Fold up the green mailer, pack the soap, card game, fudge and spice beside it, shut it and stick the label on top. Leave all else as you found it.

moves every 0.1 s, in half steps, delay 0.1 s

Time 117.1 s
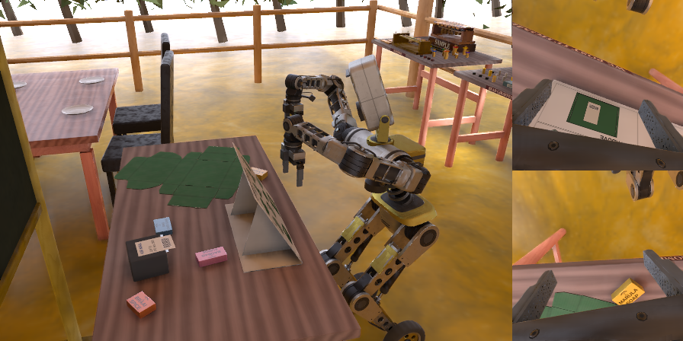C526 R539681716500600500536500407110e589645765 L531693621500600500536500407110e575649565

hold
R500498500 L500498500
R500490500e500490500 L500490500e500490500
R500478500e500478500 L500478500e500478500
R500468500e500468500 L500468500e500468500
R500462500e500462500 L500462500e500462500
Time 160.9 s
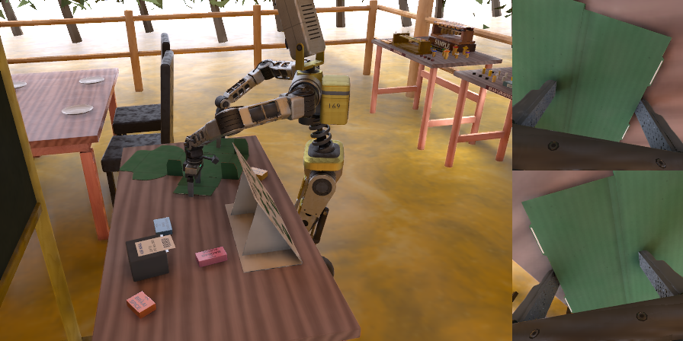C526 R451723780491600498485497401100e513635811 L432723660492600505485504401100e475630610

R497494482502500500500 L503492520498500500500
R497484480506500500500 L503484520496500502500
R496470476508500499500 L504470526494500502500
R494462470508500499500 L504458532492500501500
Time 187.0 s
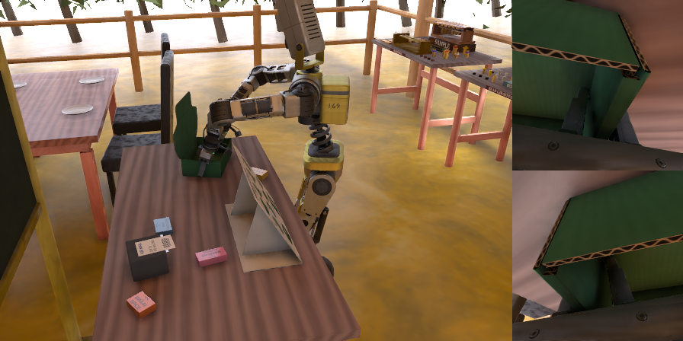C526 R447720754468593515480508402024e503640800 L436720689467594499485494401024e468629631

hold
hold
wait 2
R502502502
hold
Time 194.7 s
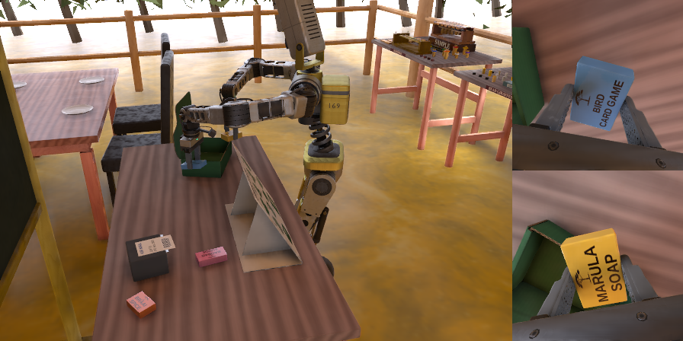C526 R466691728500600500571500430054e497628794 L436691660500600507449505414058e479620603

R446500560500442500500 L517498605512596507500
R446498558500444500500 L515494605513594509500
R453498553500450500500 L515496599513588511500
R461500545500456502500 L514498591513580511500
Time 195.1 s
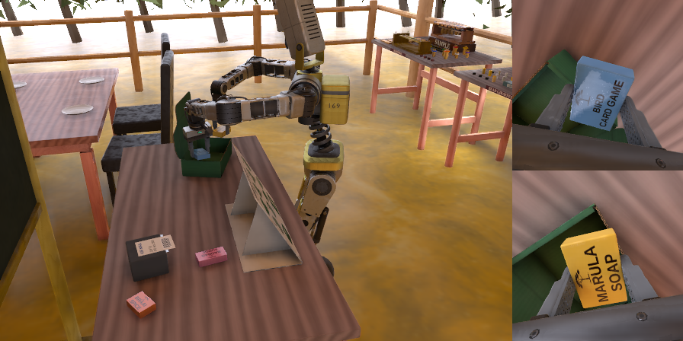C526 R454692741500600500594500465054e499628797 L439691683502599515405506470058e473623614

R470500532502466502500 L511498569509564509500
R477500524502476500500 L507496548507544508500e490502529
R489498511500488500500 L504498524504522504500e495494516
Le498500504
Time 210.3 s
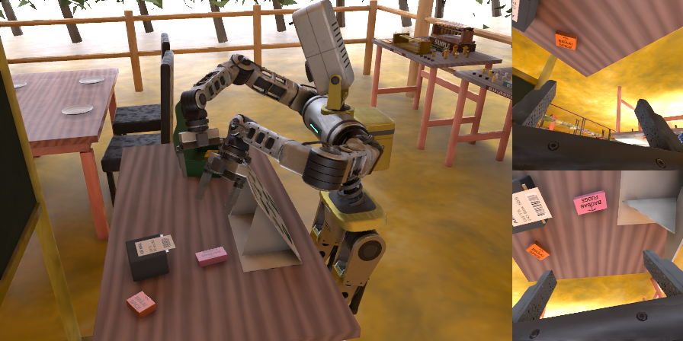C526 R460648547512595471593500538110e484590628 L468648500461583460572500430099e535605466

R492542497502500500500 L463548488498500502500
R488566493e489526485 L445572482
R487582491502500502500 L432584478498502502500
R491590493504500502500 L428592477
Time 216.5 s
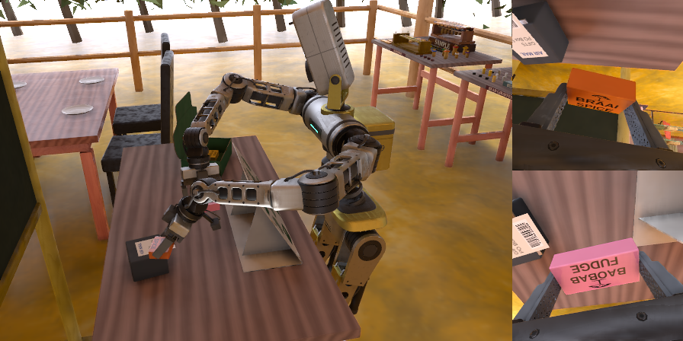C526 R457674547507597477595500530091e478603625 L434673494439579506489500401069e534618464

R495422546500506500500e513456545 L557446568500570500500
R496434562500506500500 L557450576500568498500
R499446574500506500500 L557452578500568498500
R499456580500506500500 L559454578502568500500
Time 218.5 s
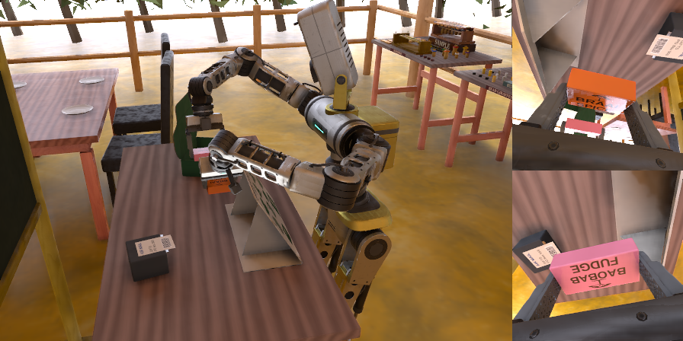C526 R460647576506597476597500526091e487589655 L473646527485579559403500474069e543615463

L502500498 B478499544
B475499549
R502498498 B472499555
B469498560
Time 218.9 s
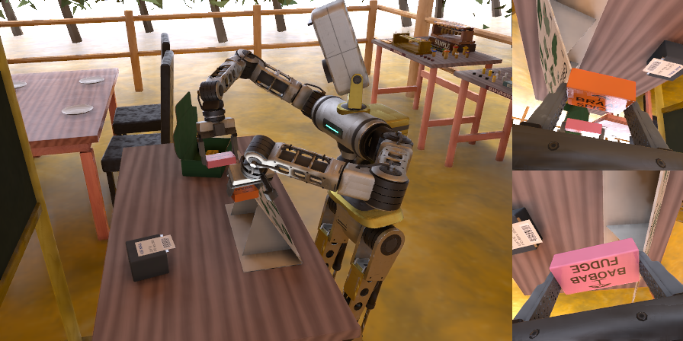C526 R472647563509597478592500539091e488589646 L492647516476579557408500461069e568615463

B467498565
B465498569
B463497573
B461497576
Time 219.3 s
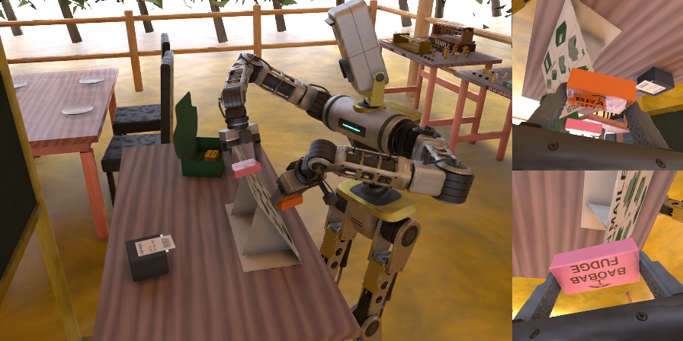C526 R493647547514597480582500557091e491589632 L521647506465579551418500443069e606615469

L502498500 B460497579
B459497581
B459497582
B458497583
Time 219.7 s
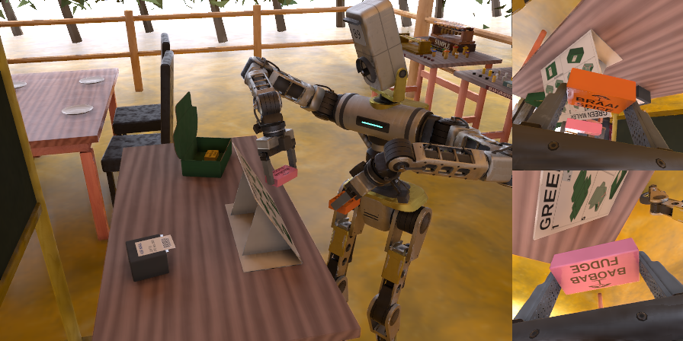C526 R521647535518597484566500575091e499589617 L559646502454579541434500425069e649615486

B458497584
B458496583
B458496582
L498500502 B459497581
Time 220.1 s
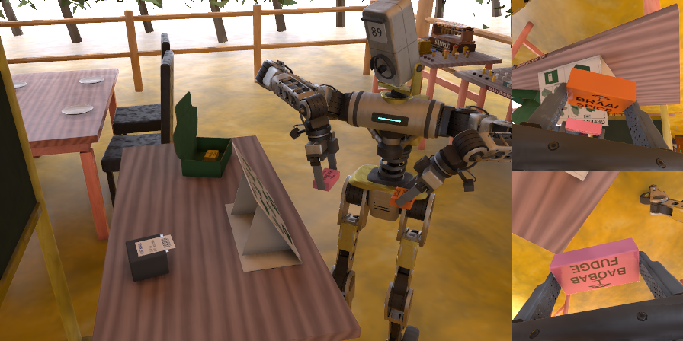C526 R557647529522597490542500591091e514589601 L602646508444579526458500409069e698615523

B460498579
B461498576
B463497573
B465497569
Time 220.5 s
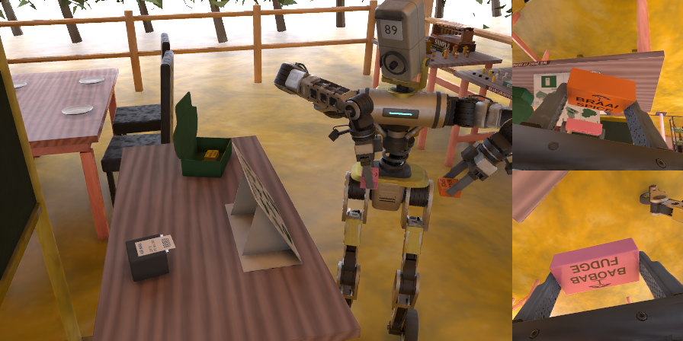C526 R583647532523597494523500597091e525589594 L632646521440579514477500403069e720615550

B467498565
B470499560
B473499555
L498500498 B475499549
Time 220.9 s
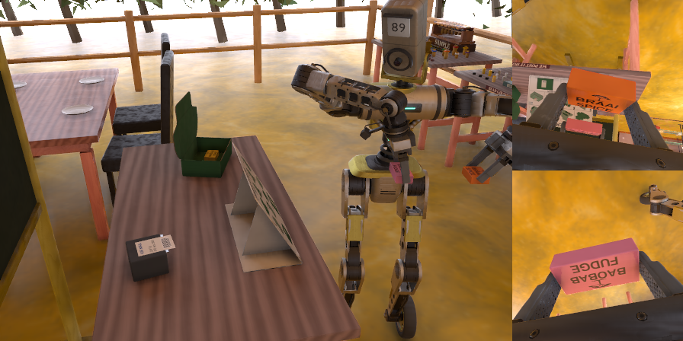C526 R607646539524597499503500600091e538589589 L657646538438579502496500400069e738615585

B478499543
L498500500 B481499537
B484499531
R498500498 B488500524
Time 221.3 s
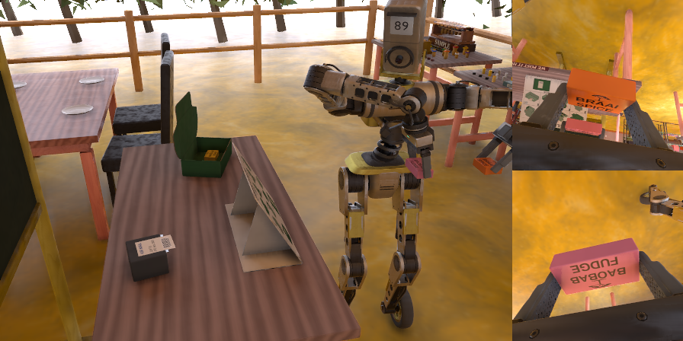C526 R621646547524597502491500600091e548589587 L671646551439579495509500400069e746615610

L498500500 B492500517
R498500498 L498500498 B495500509
B497500502
B494500493
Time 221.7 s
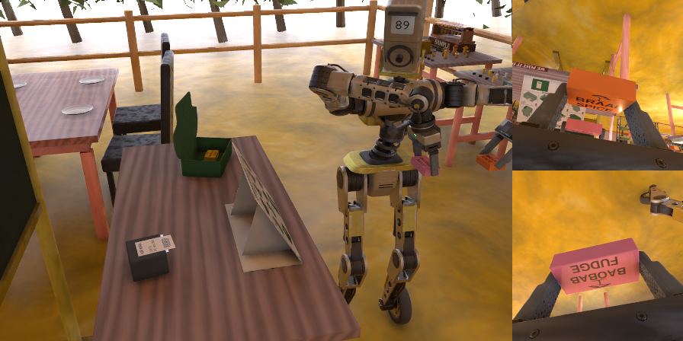C526 R625647549524597503487500599091e551589586 L675646556439579492513500401069e748615620

B487500484
B478501473
R496496504 B469501463
L498498502 B461501454
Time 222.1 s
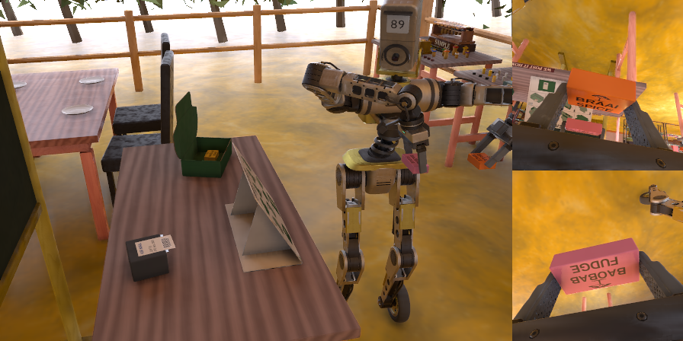C526 R618647556524597502493500600091e547589595 L668647560439579496507501400069e745615620

B454502446
L498498502 B449503438
R500498504 B444504432
B440504428
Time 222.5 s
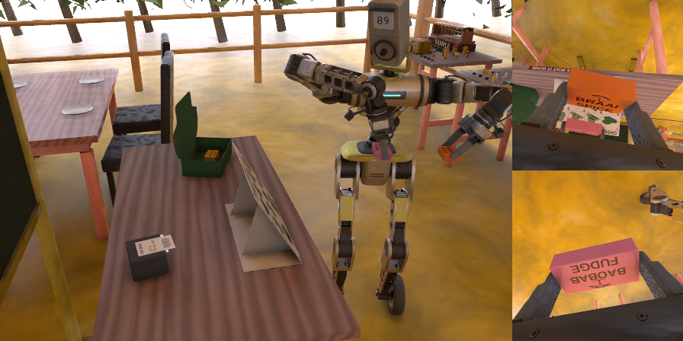C526 R597647581524597498510500600091e535589629 L647646576439579507490501401069e735615621

L498500502 B437504424
B435505421
B434505420
B435505421
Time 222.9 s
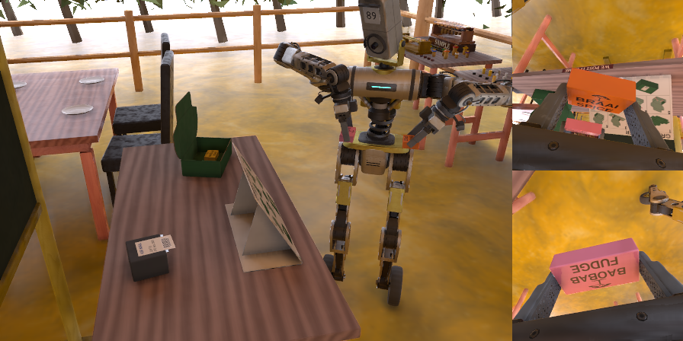C526 R578647619523597492533500594091e529589679 L625647603442579521467501406069e721615625

B437505423
B439504427
L502500498 B443503431
B448503437
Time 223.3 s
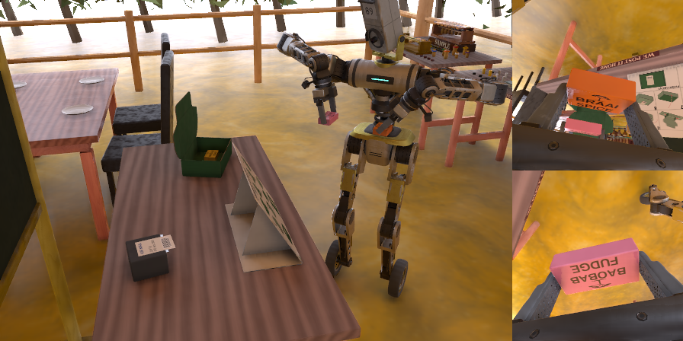C526 R568647660521597487554500584091e534589730 L610647633448579533446500416069e708615633

B454503444
L502500496500500502500 B460502452
B467501460
R500500498 B475501470
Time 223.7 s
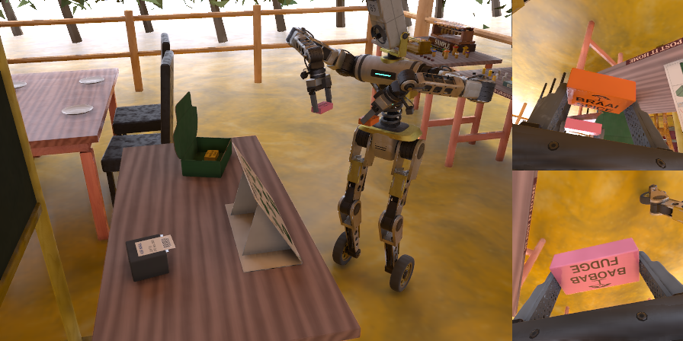C526 R567646690518597483567500575091e546589767 L605646656454579541433500426069e701615641

B484500480
L502502496 B493500490
R500500496 B502500494
R500500496 B510500489
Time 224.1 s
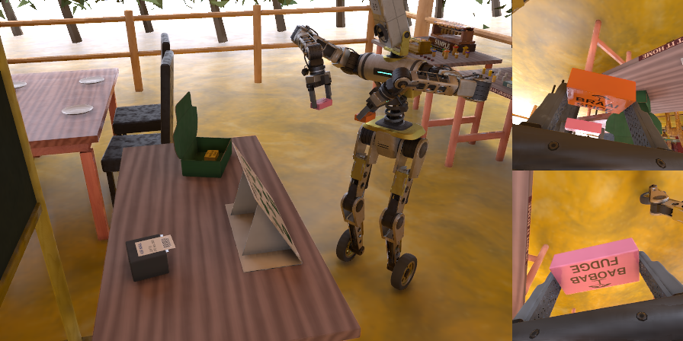C526 R568646699517597482571500571091e552589780 L603646663456579543429500429069e698616644

B519499478
R496502500 B529499466
B537499456
R496502500 B544498448
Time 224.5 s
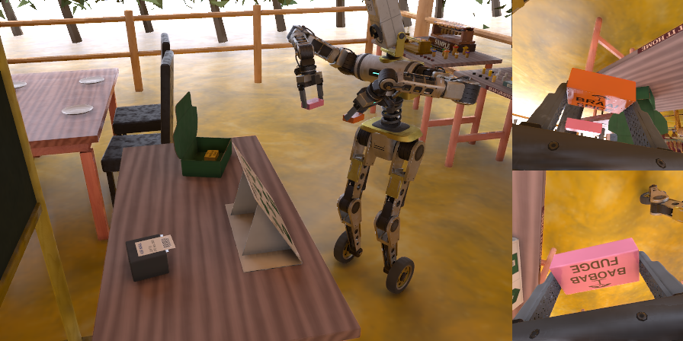C526 R556646700515597481576500565091e547589781 L588646662460579547424500435069e685616637

L498500500 B550497440
B556496433
L496500502 B561496428
B564496424
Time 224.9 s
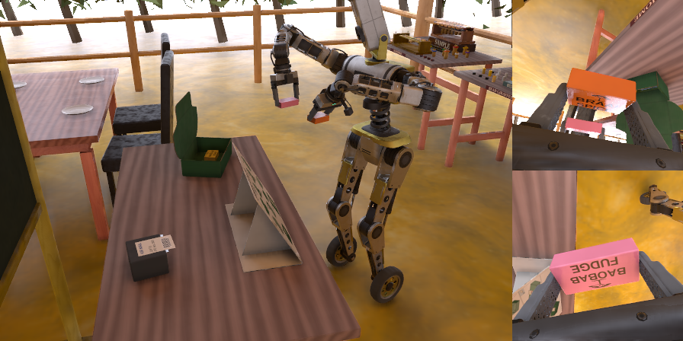C526 R527647706512597479587500550091e535589788 L552646663469579554413500451069e645616621

B565495422
R500498502 B565495421
R500498504 B565495422
B563496425
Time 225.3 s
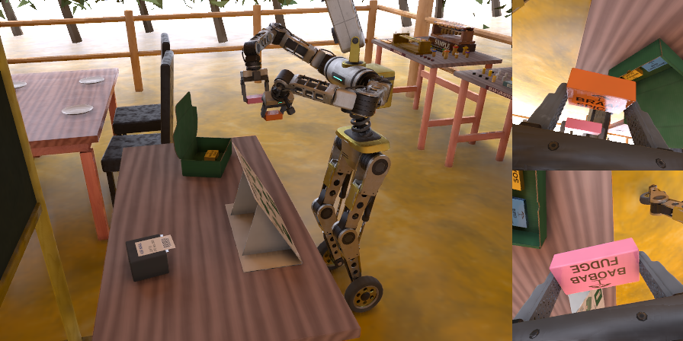C526 R495647722507597477596500528091e522589799 L508646674483579559404500473069e589616611

B560496429
B555496434
B550497440
B543498449
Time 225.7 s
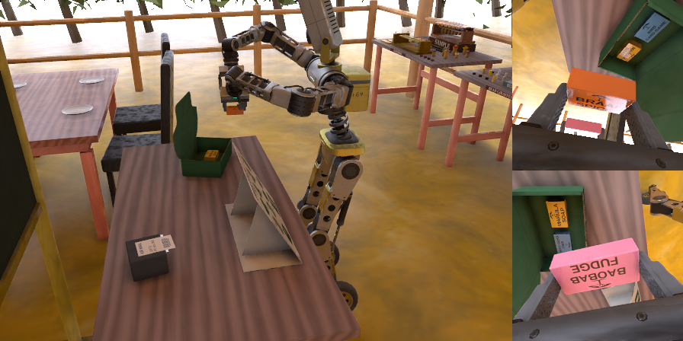C526 R469647743502597476600500507091e512589813 L472647693496579562400500494069e537616615

R502498498 B535499458
B527499468
L504498498 B518500478
R502498498 B509500489
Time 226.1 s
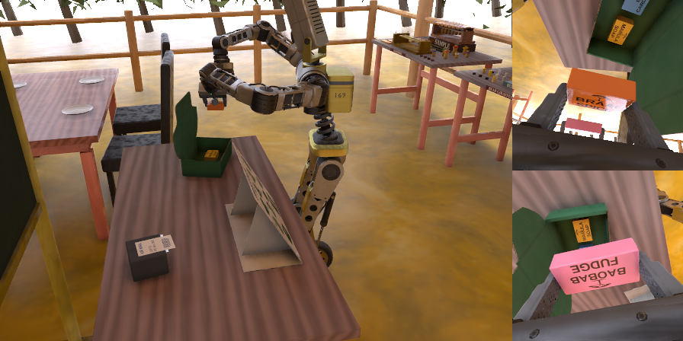C526 R457647757499597476600500495091e507589822 L454647707503579562400500505069e506616622

L504498496
hold
hold
hold
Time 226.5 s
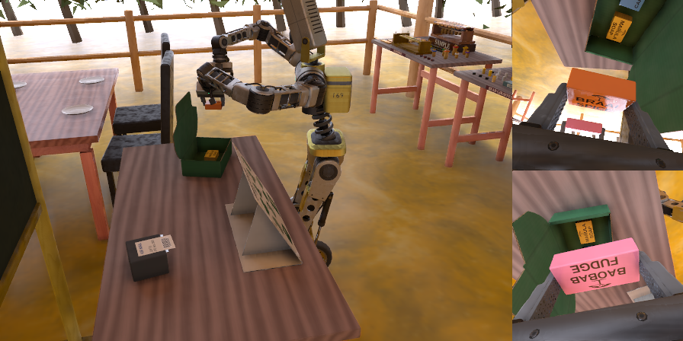C526 R457646757498597476600500494091e507589823 L454646707504579562400500506069e502616623

hold
Re496512504
Re489528511
R500500500e485540513
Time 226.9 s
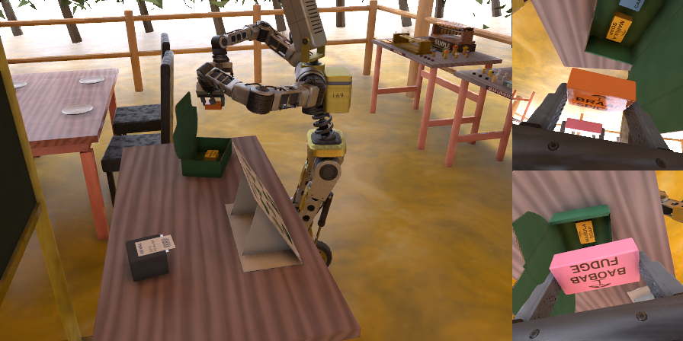C526 R456647757498597476600500494091e507590823 L453646707504579562400500506069e502616623

Re485544513
Re485546511
Re484544507
Re486544505
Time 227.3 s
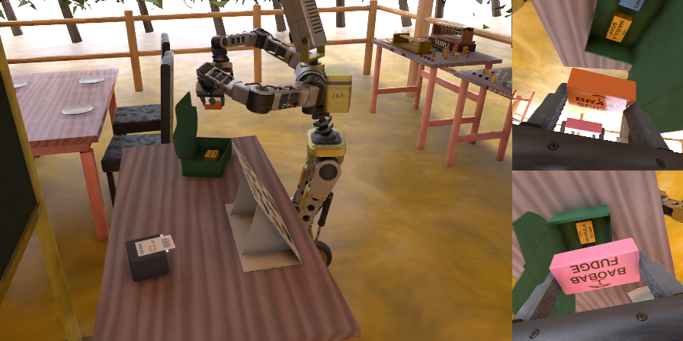C526 R456646757498597476600500494091e503600826 L453646707504579562400500506069e502616623

hold
hold
hold
hold
R493520488 L494522502
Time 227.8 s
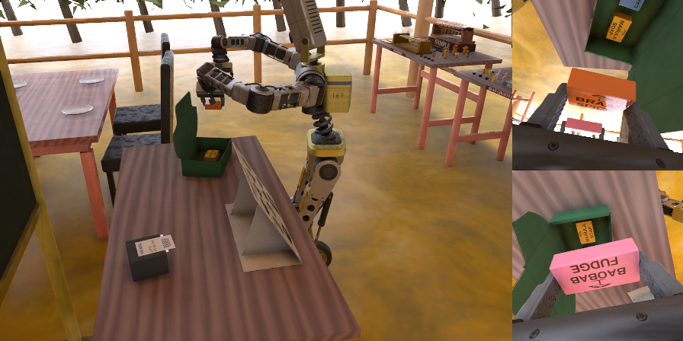C526 R456647758498597476600500494091e501605827 L453646707504579562400500506069e502616623

R486546477500502500500 L486548505500502500500
R480570465 L480572505500504500500
R477582459500504500500 L476586508500504500500
R475590456 L474592508e481534517
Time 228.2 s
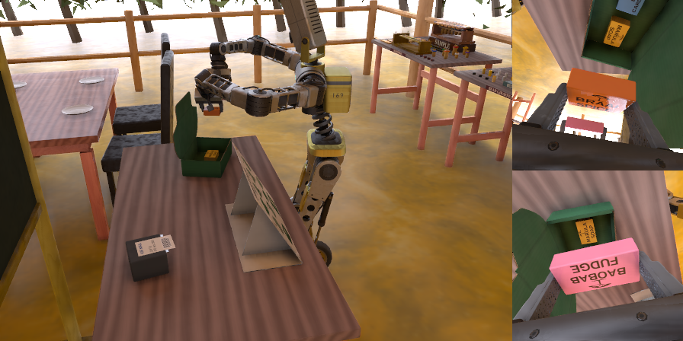C526 R454655753498597476600500493091e498609823 L451656708505579562400500508069e500620624

R475590456500504500500 L472594508500502500500e481534521
R475590456 L472596508500504500500e478536528
R475590456500504500500 L475596510500504500500e478540530
R475588456e479540449 L476594508
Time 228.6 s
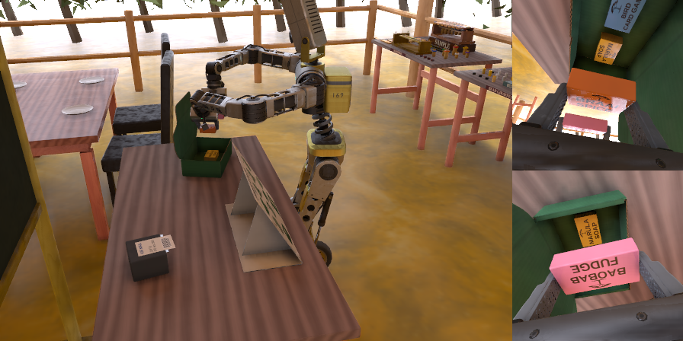C526 R448676743498597476600500490091e492618814 L445677710507579562401500511069e496628629

R477592459500504500500 L480596505498502502500
R484594469 L486596505
R491598483 L494596502500502500500
R496592494 L498586500
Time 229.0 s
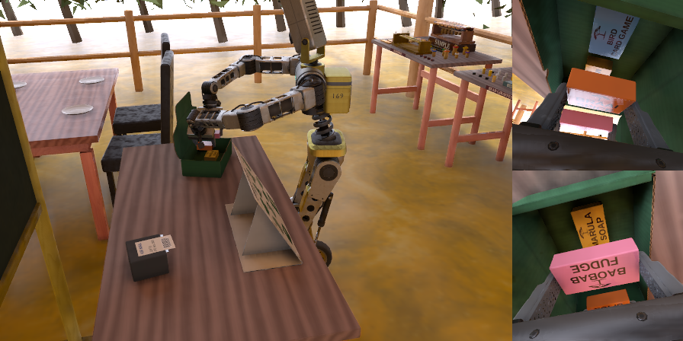C526 R444696734498597476599499488091e488629804 L441698711508579561401500513069e492638635

R500580500e503540486 L500574500e499532518
R500558502e503526490 L500554500
R500538500 L500534500
R502518500 L500516500
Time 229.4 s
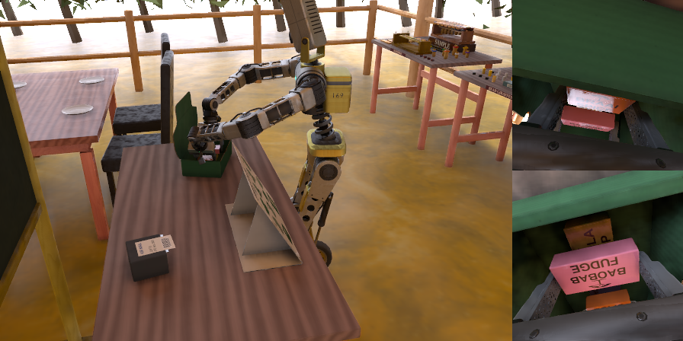C526 R443714734497597476599500488091e489639799 L440715712508579561401500513069e492646640

R500504500500500502519 L500504498500500500519
R500504500500500500500 L500506498
hold
hold
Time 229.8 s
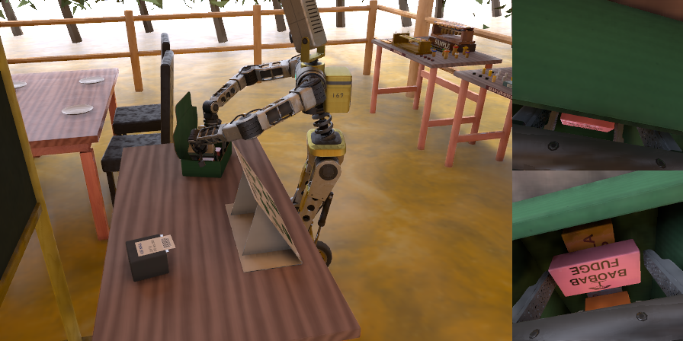C526 R443716734497597476599500488110e489640799 L440716711508579561401500513088e492647640

R500494502 L500492500
R500470502 L500468500
R500440502 L500436498498498500500
R500408506500504500500 L498404494
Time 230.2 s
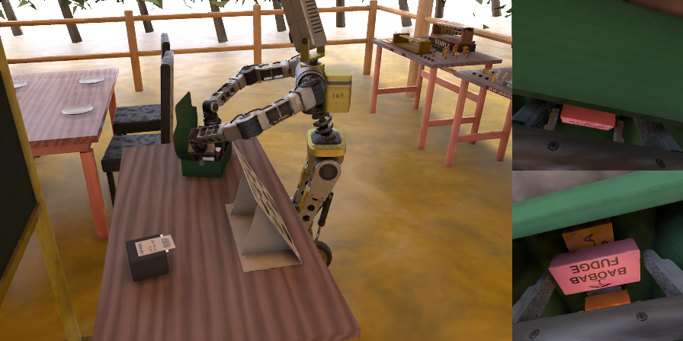C526 R443712734497597476599500488110e489636801 L440712711508579561401500513088e492643638

R499390516502508498497e500434528 L495388484494494498497e504438472
R498384534504518496500e506428534 L488386465484484497496e506426472
R497390552506528496497e513436539 L482390447476474494497e509422477
R498392558506534496500e517438541 L480394437471468492500e509422483
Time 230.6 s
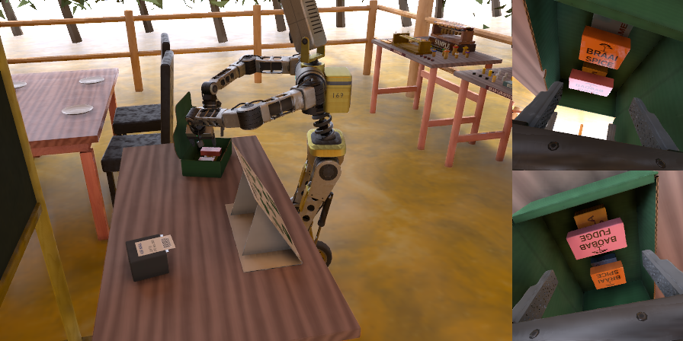C526 R443691738496597478598499480107e489626806 L439691707505582557400502506084e493633633

R494394561506534494497e518440535 L478398433469466492497e510426493
R482400563506534494500e515446521 L468402434467466492500e499430512
R466412562506536494497 L454410437467466492497
R447440554506532496500 L435438454472468494500
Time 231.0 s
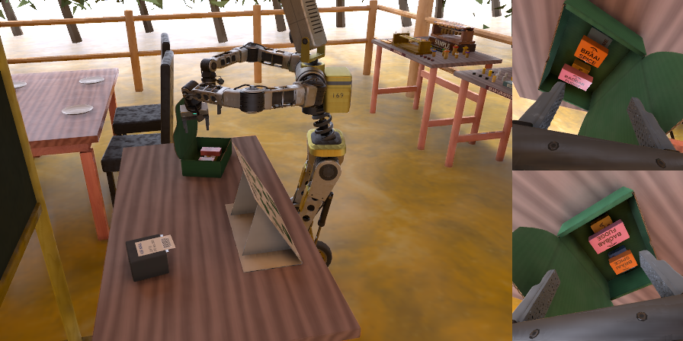C526 R441668751495598483590497456101e493613814 L434668693498593537402506480079e494616632

R431468545506528496497 L420466471476472494497
R428494537506524496500 L418494479478478493500
R442536528504518498497 L433534486482482495497
R461568519502512500500 L455568489486488499500
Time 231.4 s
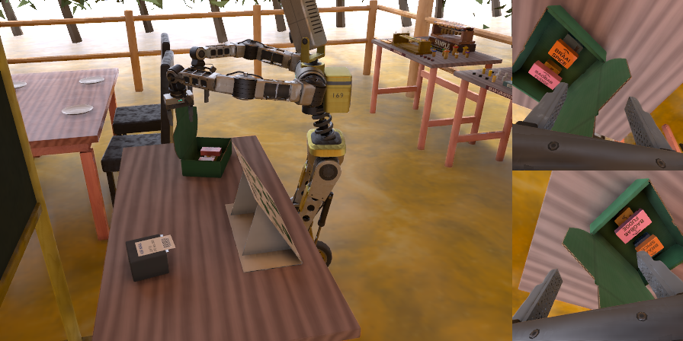C526 R427659761495599488578496437095e491610807 L418659685498598518409505459073e486610648

R483568509502506500497 L478572495494494500497
R496548502e498514498 L494554498
R502522500500500502497e498500502 L500526500500500500497
R502506500e498504504
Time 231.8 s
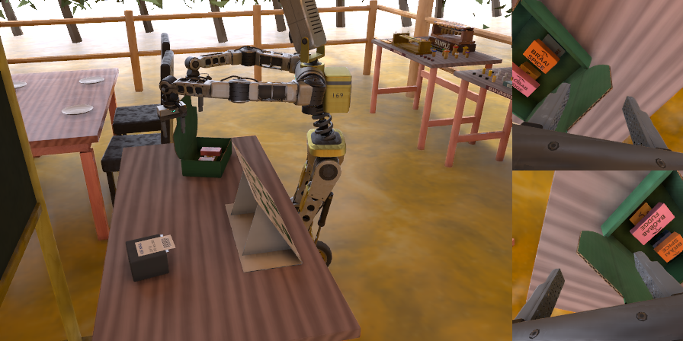C526 R422672764495599489574496433089e489617804 L412672683498599512412504453067e483617655

R500500500500500500497e502500502 L500500502500500500497
Re500500498
R500500498500500500497
hold
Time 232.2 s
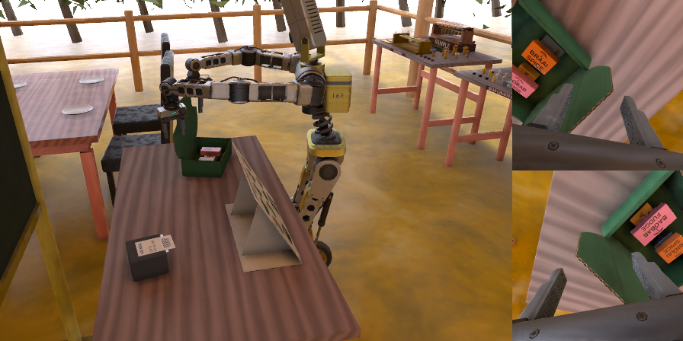C526 R422673764495599489574496433083e489617804 L412673684498599512412504453061e482617656

R500500502500500500497 L500500500
hold
R500498500500500500497
hold
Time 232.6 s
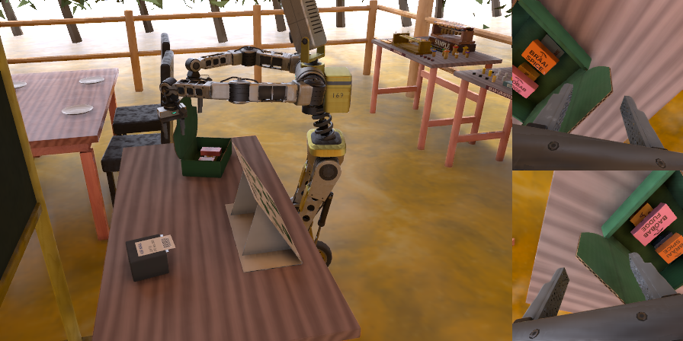C526 R423673764495599489574496433077e489617804 L412673683498599512412504453061e482617656

R500500500500500500497
hold
R500500500500500500497
hold
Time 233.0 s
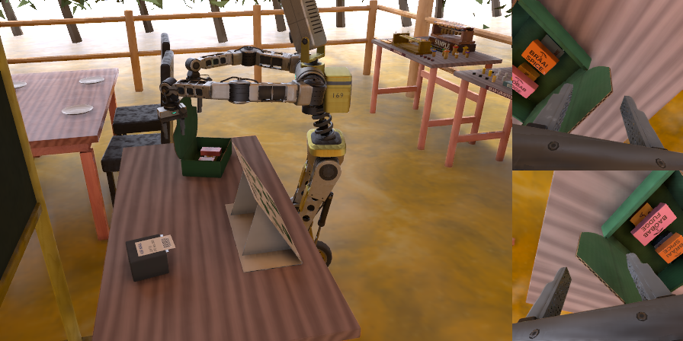C526 R423673764495599489574496433071e489617804 L412673683498599512412504453061e482617656

R500500500500500500497
hold
R504500502500500502475 L502500502500500502479
R510500505500504504500 L506500506500498504500e505488484
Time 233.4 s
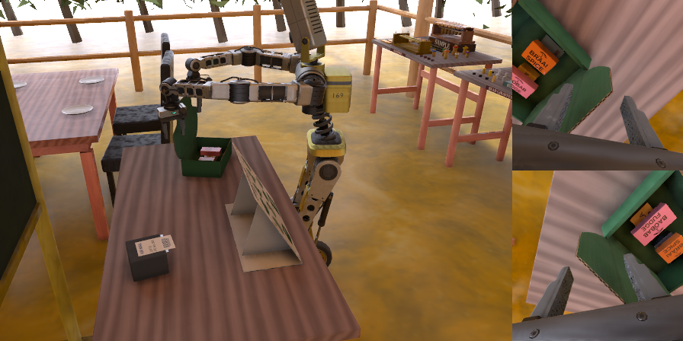C526 R423673764495599489574496433065e489617804 L412673683498599512412504453061e482617656

R516500505500512504482 L512500505500492504476
R520498499500520502500 L518500505500482502500
R523498490502526502478 L524500504500474502478
R527500484502534502500 L531500508500466502500
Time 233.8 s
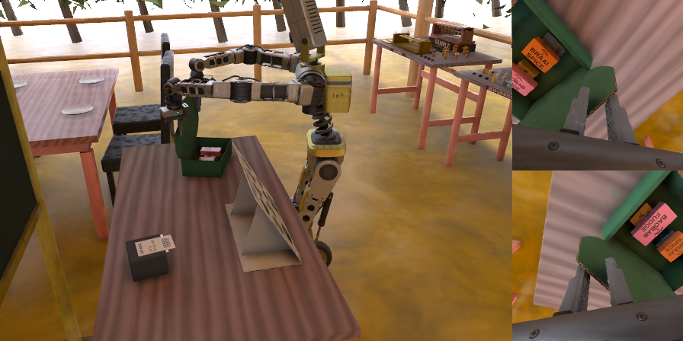C526 R426673764492599490568498427022e491615809 L415673684495599512415502447022e484615651

R527504490502544502500 L530502498498456504500
R533504482503550508500e509474511 L536502506499450508500
R536508476503556514500e509474509 L541506511503442514500
R536510472499566520500e506476504 L543510515507434520500
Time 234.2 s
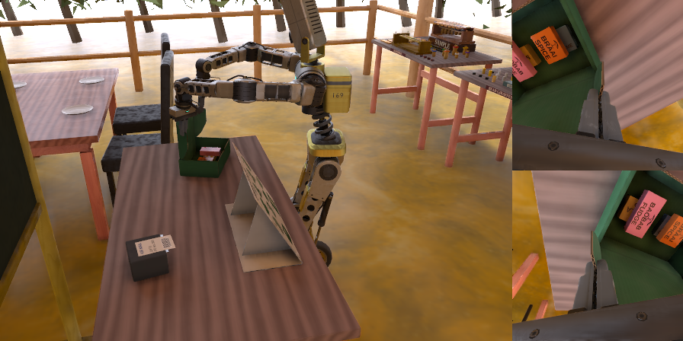C526 R432673760485599493544501410001e492612813 L422673688487599510434499425002e489612642

R536516470498570526500e504476494 L543514517512430525500
R540522471494564534500e501478490 L547522515516436531500
R545530477493552543500 L549528509519450539500e527516458
R545538483495534546500 L546536503519466543500e527540454
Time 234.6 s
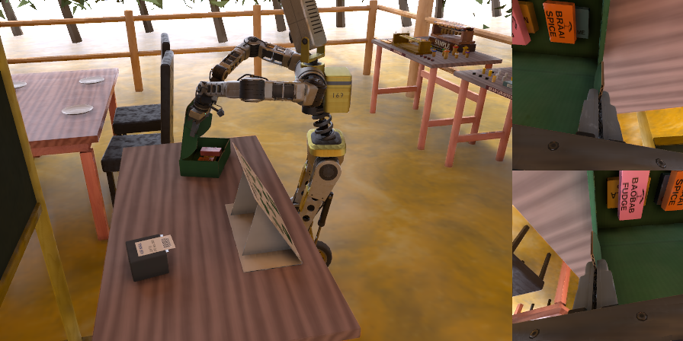C526 R440676754462592504497503400001e494607813 L431676691462592507477498403002e496609632

R541542489499520548500 L542542499515480547500
R538546494501510548500 L536544496511490545500
R532548496503504546500 L532546494509496546500
R526548496505502544500 L526546494507498544500
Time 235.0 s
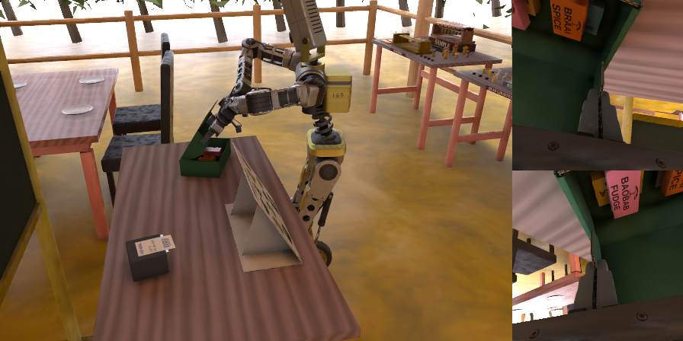C526 R449684751431572511481496402001e491609808 L441684692431572508492504400002e501620623

R522548497505502542500e481586457 L520546495507498542500
R516540499502502534500e488582473 L514536497506498532500
R510528499501502522500e497562486 L508524499503498522514e497534508
R504514500501500510500 L502512500501500510500
